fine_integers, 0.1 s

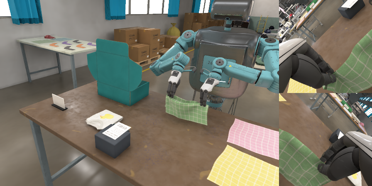R 499 -142 945, 13 0 -99, 99 4 13, 0, tips 16 43 122, 20 56 124, 4 54 124. L 498 30 946, 13 0 -99, -99 3 -13, 0, tips 16 -34 125, 19 -48 125, 3 -46 125. Base. Camera 1413 230 1395, -76 -50 -42, -56 83 3
49865,-14205,94484,21131,21903,1446,0,1593,4304,12174,2025,5629,12433,436,5364,12352,49822,2986,94566,-21153,21834,-1416,0,1559,-3401,12505,1949,-4781,12465,320,-4608,12542,0,0,0

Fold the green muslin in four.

51837,-14205,94613,21040,21810,1617,0,1622,5017,11869,1998,4860,12129,446,5280,12304,51839,3009,94745,-21062,21730,-1583,42,1707,-5259,11821,2018,-3836,12034,460,-4097,12217,-6,-15,0
